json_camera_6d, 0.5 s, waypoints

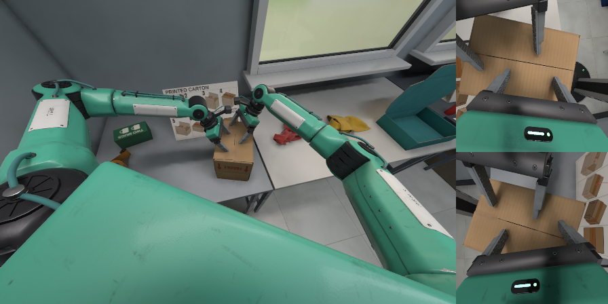R 39 -95 726, -50 63 60, -37 -78 52, 110. L -5 -52 698, 50 51 70, -8 83 -55, 90. Base. Camera 1566, 0 -55 -83
{"right": {"position": [0.039, -0.095, 0.726], "rotation": [-0.787, -0.038, -0.616, -0.365, -0.775, 0.515], "gripper": 0.110}, "left": {"position": [-0.005, -0.052, 0.698], "rotation": [0.861, -0.225, -0.457, -0.076, 0.830, -0.552], "gripper": 0.090}, "base": [0.000, 0.000, 0.000]}

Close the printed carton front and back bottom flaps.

{"right": {"position": [0.040, -0.091, 0.732], "rotation": [-0.787, -0.033, -0.616, -0.366, -0.779, 0.510], "gripper": 0.109}, "left": {"position": [-0.018, -0.056, 0.690], "rotation": [0.840, -0.324, -0.435, 0.015, 0.815, -0.579], "gripper": 0.070}, "base": [0.000, 0.000, 0.000]}
